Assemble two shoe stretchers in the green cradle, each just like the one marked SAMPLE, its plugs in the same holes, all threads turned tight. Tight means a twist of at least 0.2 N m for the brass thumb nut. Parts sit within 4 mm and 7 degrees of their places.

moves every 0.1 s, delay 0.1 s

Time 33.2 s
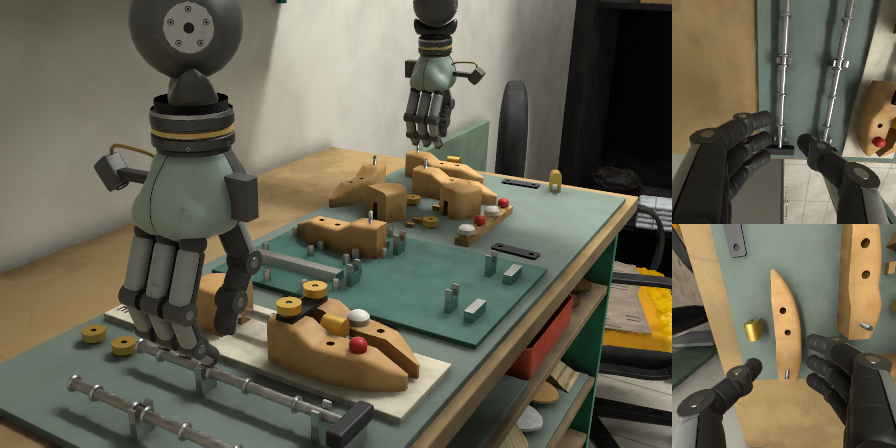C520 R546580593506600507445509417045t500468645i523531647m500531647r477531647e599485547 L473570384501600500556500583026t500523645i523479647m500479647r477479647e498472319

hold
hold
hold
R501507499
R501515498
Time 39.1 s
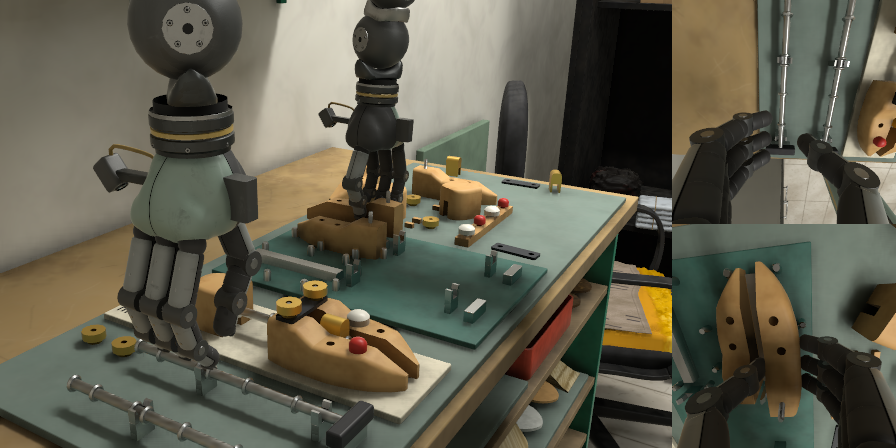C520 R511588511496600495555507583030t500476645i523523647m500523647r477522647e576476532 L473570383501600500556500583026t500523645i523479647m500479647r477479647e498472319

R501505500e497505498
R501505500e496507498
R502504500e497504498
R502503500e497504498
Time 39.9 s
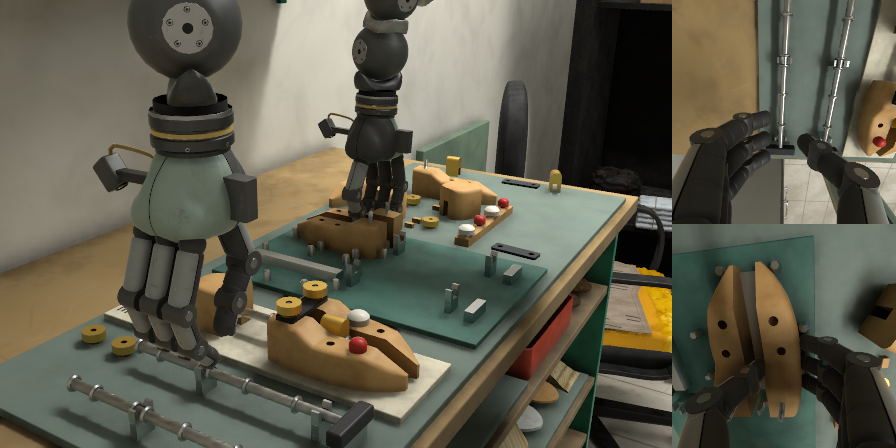C520 R511591511495600495555507583030t500476645i523523647m500523647r477522647e576479532 L473570383501600500556500583026t500523645i523479647m500479647r477479647e498472319

Rt500508498i500495499m500495499r500496499
R502499500t500501500i500499500m500499500r500499500
R502498500t500499500i500501500m500501500r500501500
R502495500i500501500m500501500
R501486500t500500499i500501500m500501500r500501500
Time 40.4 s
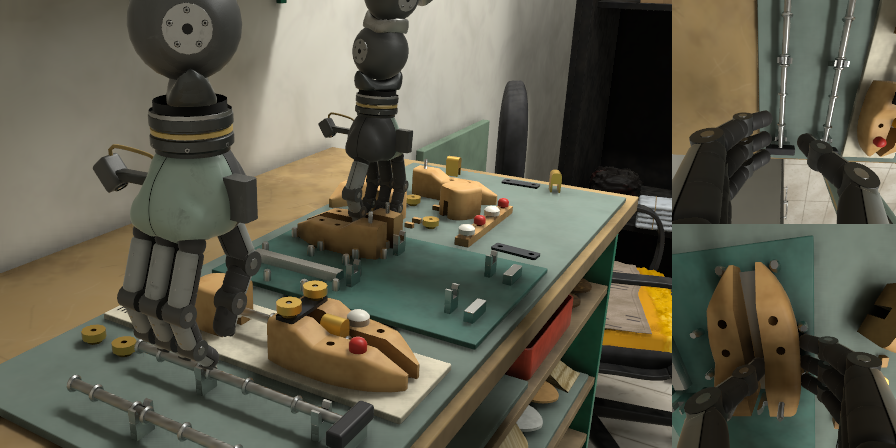C520 R511591511496600495555507583033t500474645i523524647m500524647r477524647e576479532 L473570383501600500556500583026t500523645i523479647m500479647r477479647e498472319

R502475501t500499500i500501500m500501500r500501500
R505464506t500497500i500503500m500503500r500503500
R509459512t500498500
R518469526501500499500t500498500r500503500
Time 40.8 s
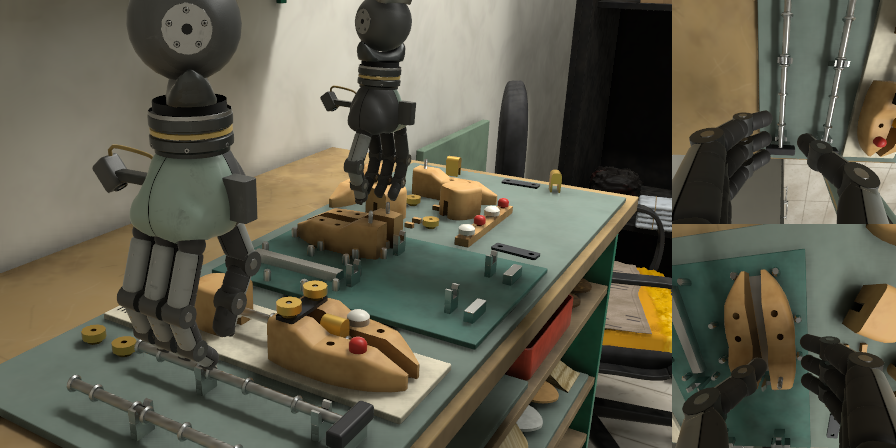C520 R512579512495600495555507583036t500473645i523526647m500526647r477525647e579473534 L473570383501600500556499583026t500523645i523479647m500479647r477479647e498472319

R528484540
R532493548501500498500
R532496549e529503517
R532498548502499499500e529506516
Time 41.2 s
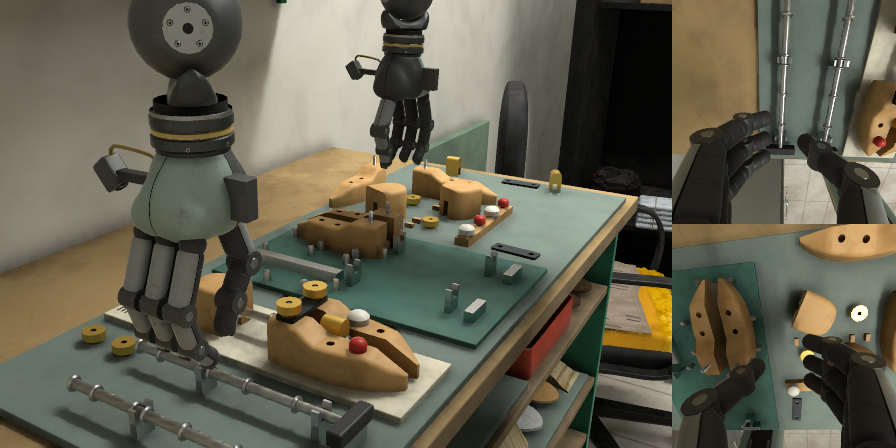C520 R524572530497600496555505583038t500471645i523527647m500528647r477527647e591467540 L473570383501600500556500583026t500523645i523479647m500479647r477479647e498472319

R532499547502499499500e529508515
R532500547502500498500e526510513
R532504547502500498500
R530508545
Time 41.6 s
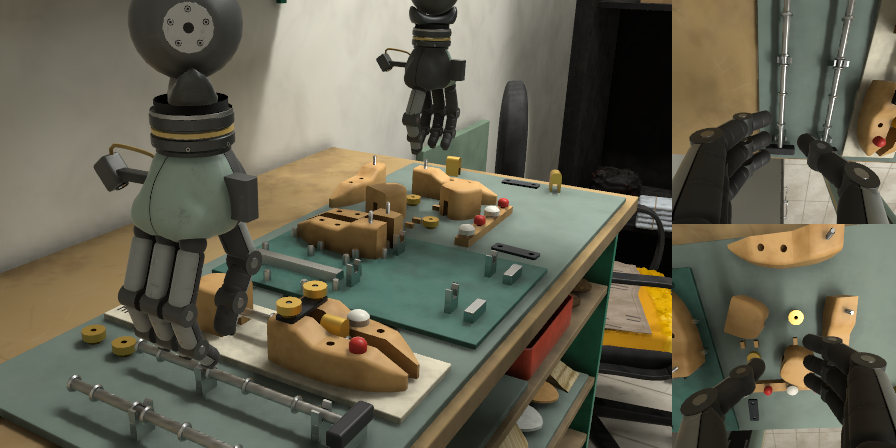C520 R537572550499600498555502584039t500471645i523527647m500528647r477528647e604470547 L473570383501600500556500583026t500523645i523479647m500479647r477479647e498472319

R527512540501500499500
R519516527501500499500
R511518515e501516503
R505512505e499514502
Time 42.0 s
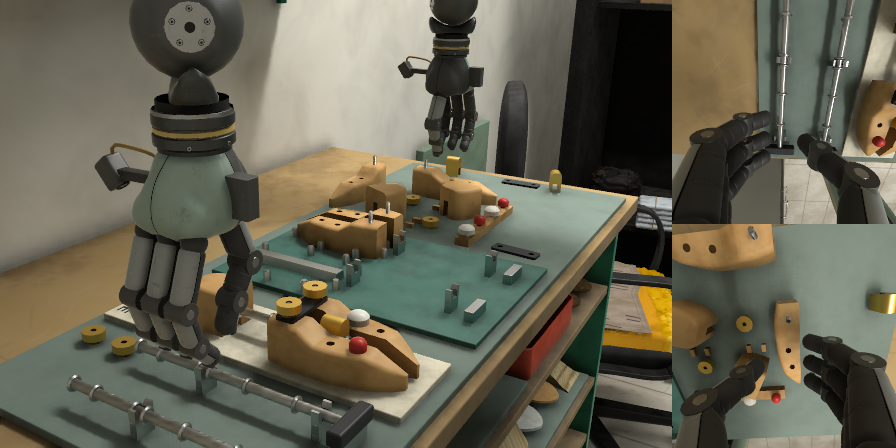C520 R547579565500600499554500584039t500471645i523527647m500528647r477528647e612473550 L473570384501600500556500583026t500523645i523479647m500479647r477479647e498472319

Re497506500
hold
R501499499
R501500499t500498500i500501499m500501499r500501499
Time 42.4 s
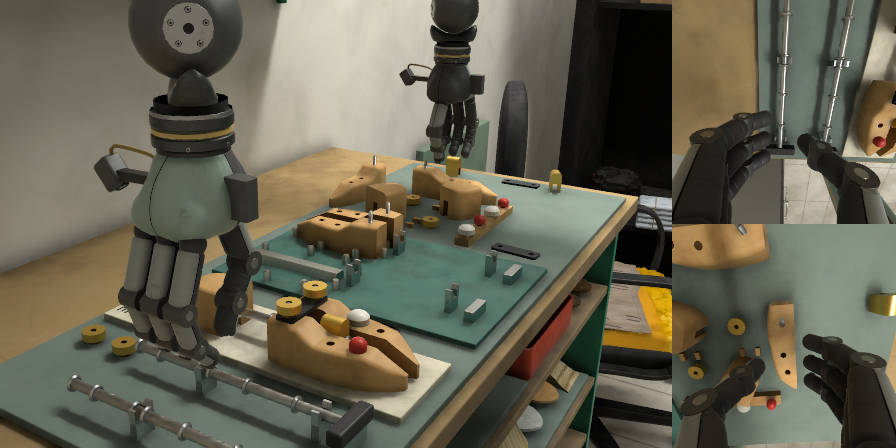C520 R547581565501600500554500584039t500471645i523527647m500528647r477528647e613476551 L473570383501600500556500583026t500523645i523479647m500479647r477479647e498472319

R501507499t500496500i500503499m500503499r500503499
R500515499r500503500
R501521499i500503500m500503500
R500524499
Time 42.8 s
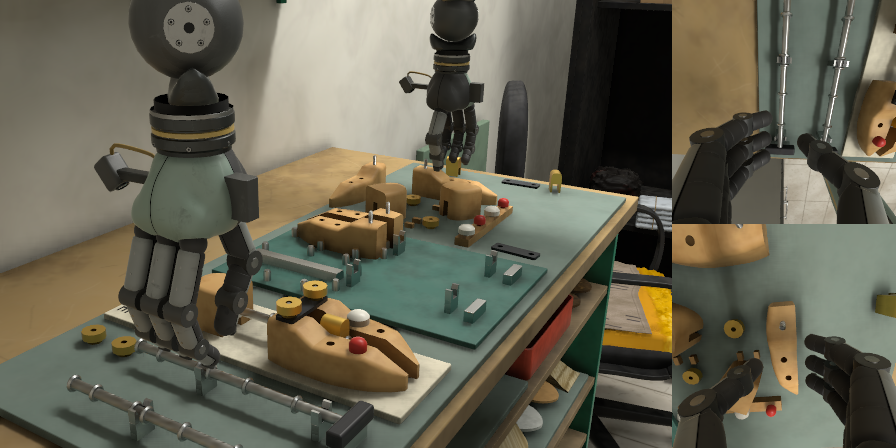C520 R547585565501600500554500584044t500469645i523530646m500530646r477530646e612478551 L473570383501600500556500583026t500523645i523479647m500479647r477479647e498472319

R501521499
R501515500
R501507500
R501502499
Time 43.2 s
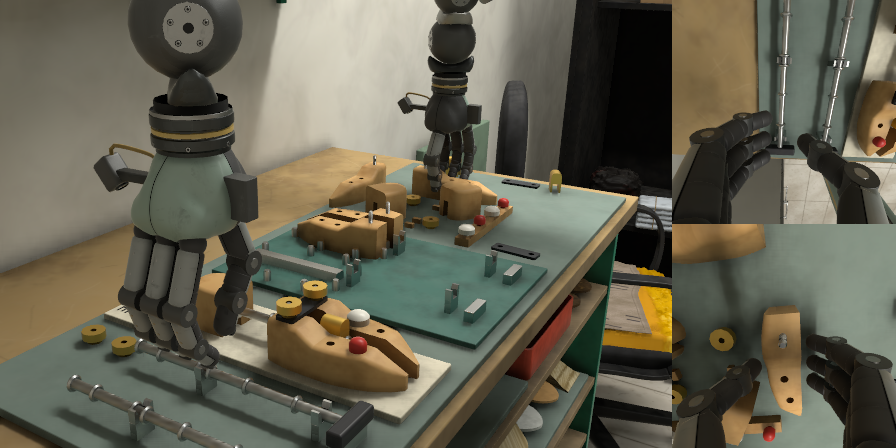C520 R547593565501600500554500584045t500468645i523531646m500531646r477531647e609483551 L473570383501600500556500583026t500523645i523479647m500479647r477479647e498472319

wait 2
Rt500501500i500499500m500499500r500498500
Rt500505500i500495500m500495500r500495500
Rr500495500
Ri500495500r500495500
Rt500505500i500495500m500495500r500495500
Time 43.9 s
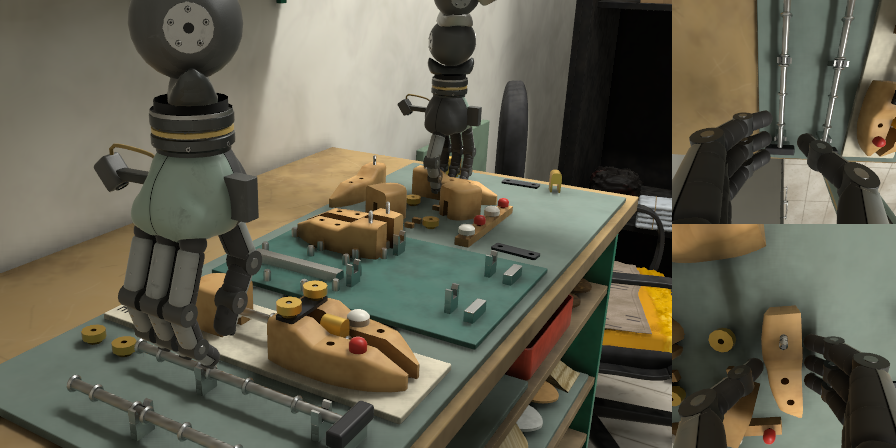C520 R547594565500600500554500584040t500470645i523528646m500528646r477527647e609483551 L473570383501600500556500583026t500523645i523479647m500479647r477479647e498472319

Rt500505500i500495500r500495500
Rm500496500r500495500
Rt500499500i500500501m500495500r500500499
Rt500504499i500498500m500499500r500498499
Rt500510497i500495498m500496499r500495498
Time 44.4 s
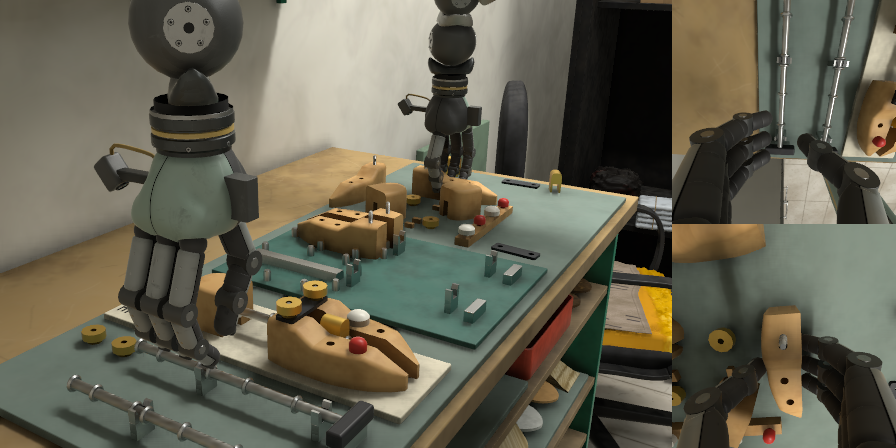C520 R547594565500600500554500584032t500473645i523524647m500523647r477523647e609483551 L473570383501600500556500583026t500523645i523479647m500479647r477479647e498472319

Rt500517494i500492497m500494498r500492498
Rm500493498r500491498
R501497499t500516495i500492498m500492498r500491498
R501486499
R501473499
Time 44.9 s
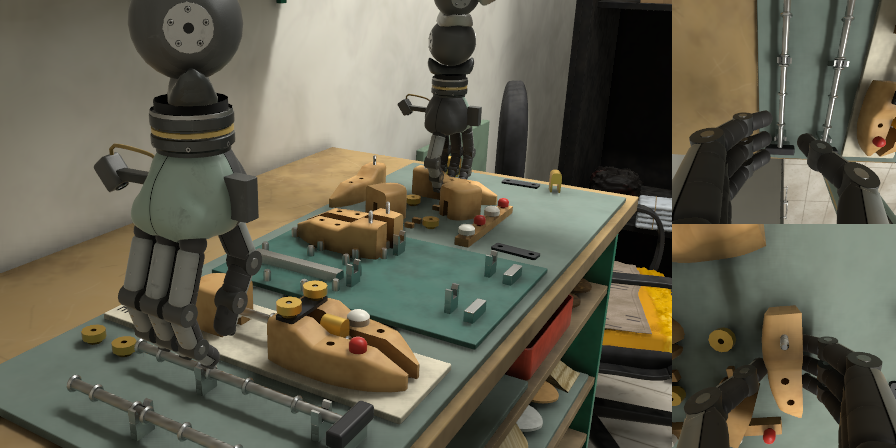C520 R547594565501600500554500584030t500475644i523523646m500523647r477523646e609483551 L473570383501600500556500583026t500523645i523479647m500479647r477479647e498472319

R499459496500505500500
R494452489500512500500
R483461473500525500500
R474477458500538500500
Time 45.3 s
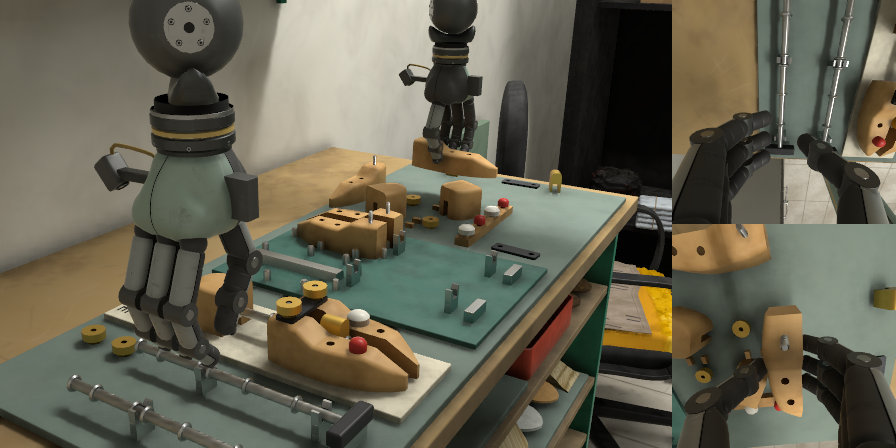C520 R546578563500600500561500579030t500475644i523523646m500523647r477523647e612476551 L473570384501600500556500583026t500523645i523479647m500479647r477479647e498472319

R470489453500545500500
R470494454500548500500e467502489
R474497458499549500500e466495486
R476498460499549500500e467491484
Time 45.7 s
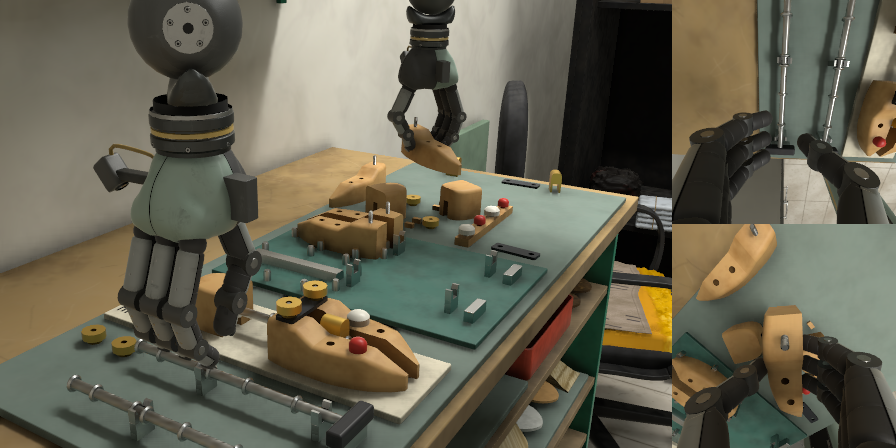C520 R533572545500600501596500528030t500475644i523523646m500523647r477523647e603476548 L473570383501600500556500583026t500523645i523479647m500479647r477479647e498472319

R477499462500549500500e468497484
R477499463500550500500e469498483
R477499464499550500500e470501482
R477499463499550500500e470500480
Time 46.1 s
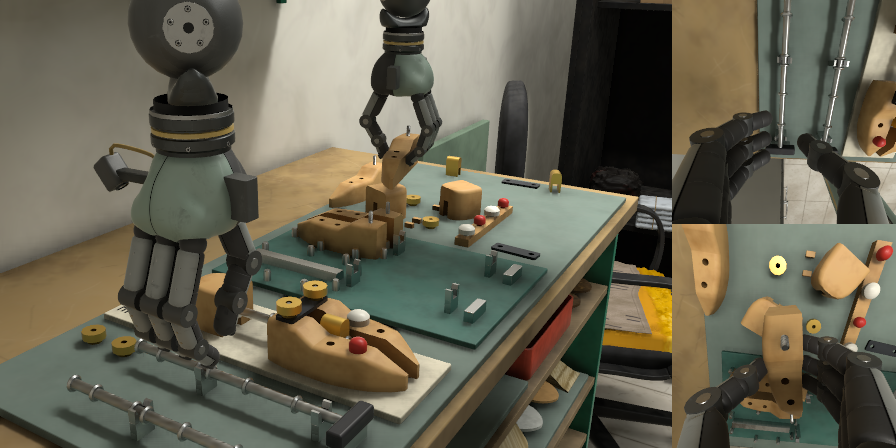C520 R522572528501600500590500457030t500475644i523523646m500523647r477523647e589473541 L473570383501600500556500583026t500523645i523479647m500479647r477479647e498472319

R478499463500549500500e470503479
R477499462500549501500e469502476
R476500460500550501500e469501473
R475500459500549500500e467501468
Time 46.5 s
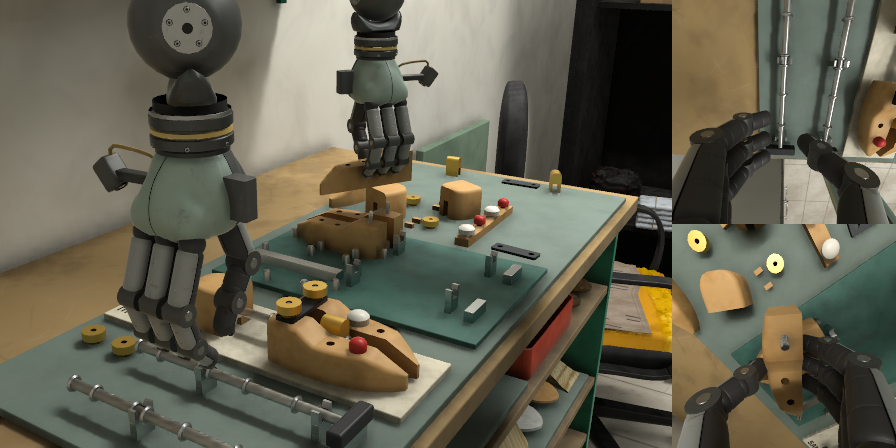C520 R511572512500600500537500407030t500475644i523523646m500523647r477523647e577473532 L473570383501600500556500583026t500523645i523479647m500479647r477479647e498472319

R472501456500548500500e466506464
R471505454500545501500e466508460
R476517460500536501500e471515463
R483527471499525501500e477524469
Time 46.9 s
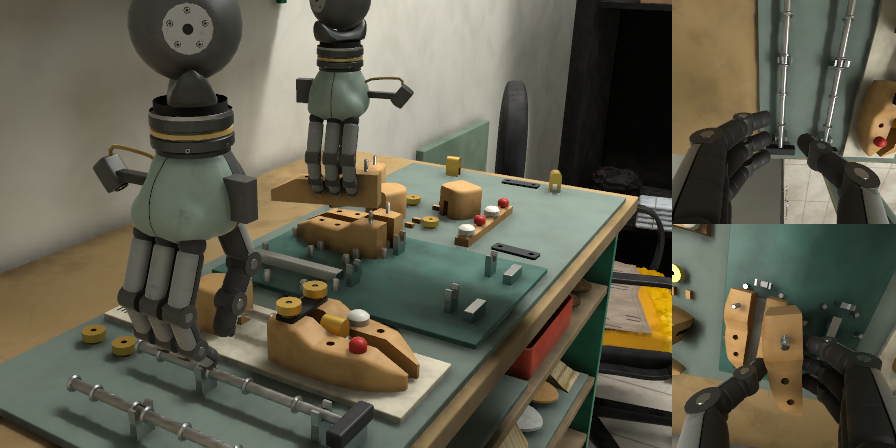C520 R498573493501600501467501405030t500475644i523523646m500523647r477523647e563475518 L473570383501600500556500583026t500523645i523479647m500479647r477479647e498472319

R492530486499513501500e487525482
R499526497500505501500e494519492
R502515501
R502504501
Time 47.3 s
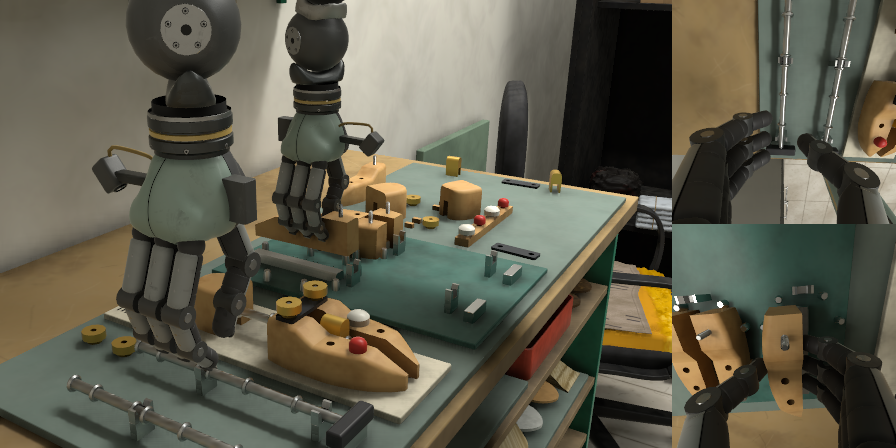C520 R493585485501600500445501416030t500475644i523523646m500523647r477523647e557484510 L472571383501600500556500583026t500523645i523479647m500479647r477479647e498472319

hold
hold
Rm500491497
R502500501499499501500
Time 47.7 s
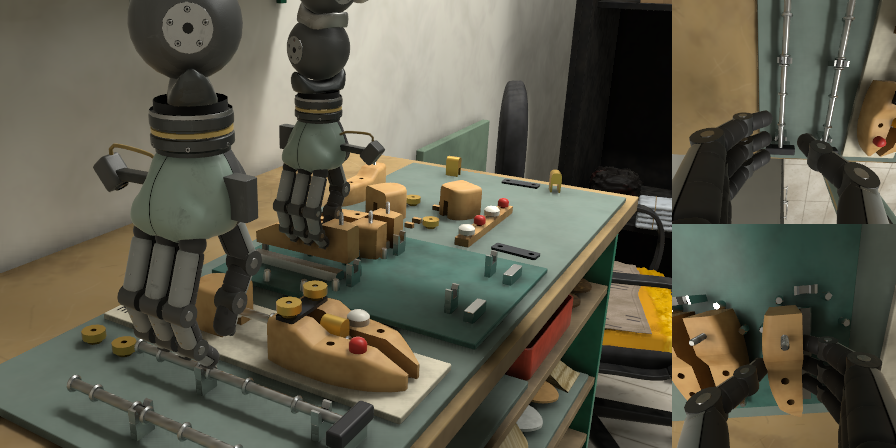C520 R493587485500600501445501416030t500475644i523523646m500523647r477523647e557485509 L473570383501600500556500583026t500523645i523479647m500479647r477479647e498473319

R502501501499499502500
R502502501
R502503500
R502504500
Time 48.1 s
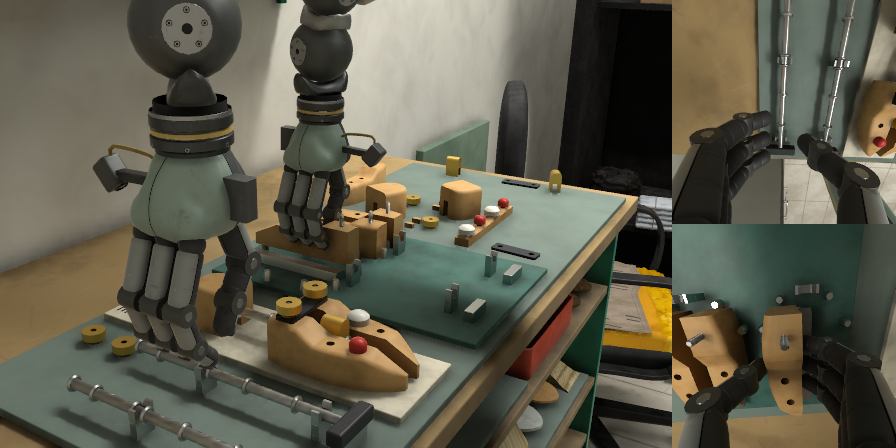C520 R493588486499600500446499416030t500475644i523523646m500523646r477523647e557485511 L473570383501600500556500583026t500523645i523479647m500479647r477479647e498473319

R501505500
R501505500
R502504500
R502504501
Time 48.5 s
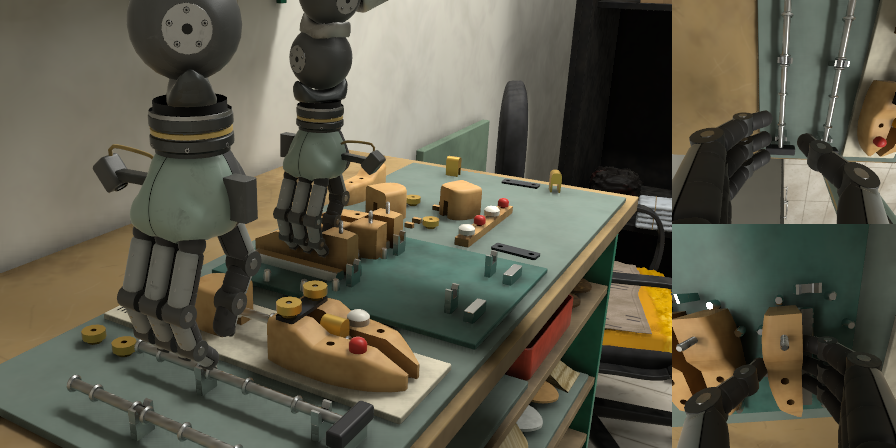C520 R493590485499600500446499416030t500475644i523523646m500523646r477523647e557487510 L473570383501600500556500583026t500523645i523479647m500479647r477479647e498473319

R502504501
hold
R502500500
R502499500
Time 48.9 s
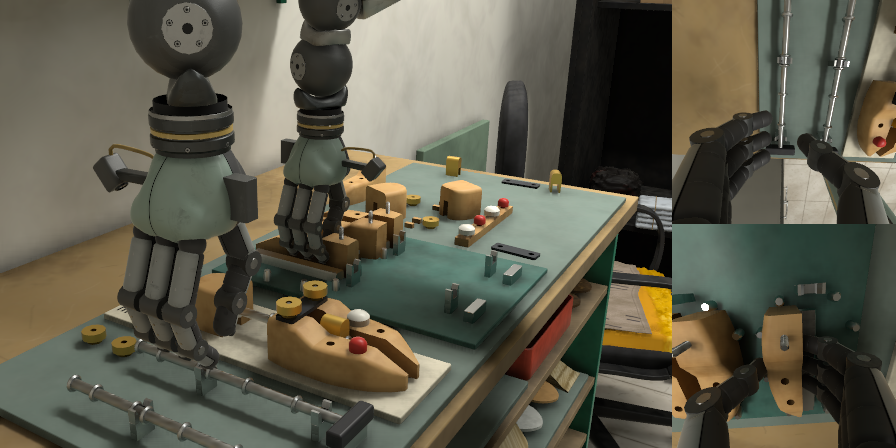C520 R493592486499600500446499416030t500475644i523523646m500523646r477523647e557488510 L473570383501600500556500583026t500523645i523479647m500479647r477479647e498473319

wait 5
R502499501t500509497i500495499m500495498r500494498
R502498501t500502500i500499500m500499500r500499500
R502497501t500499500i500501500m500501500r500501500
R502495500
R502484500t500499500i500501500m500501500r500501500
